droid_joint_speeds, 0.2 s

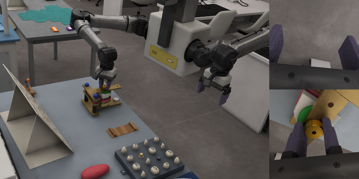R joints 97 29 -104 117 -90 77 -123, 428 -72 132, 0 1 -100, 51 -86 0, 29. L joints 13 131 -13 118 128 -75 13, 333 474 345, 0 0 -100, 0 -100 0, 94. Torso joints 343. Base. Camera 1303 960 948, -62 -58 -52, -73 67 13

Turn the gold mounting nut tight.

[-0.04, 0.01, 0.05, 0.00, -0.03, 0.05, 2.05, 1.00, 0.00, 0.00, 0.00, 0.00, 0.00, 0.00, 0.00, 0.00, 0.001, 0.000, 0.000, 0.00]
